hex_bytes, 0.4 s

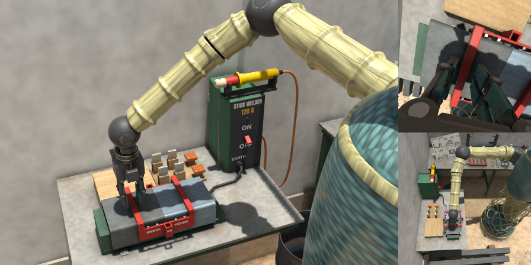R -208 905 1045, -1 100 2, 93 0 37, 34. Base. Camera 1049, -1 55 84, 100 1 0

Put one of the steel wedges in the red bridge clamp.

8F88B37227D47AA512B29800800800
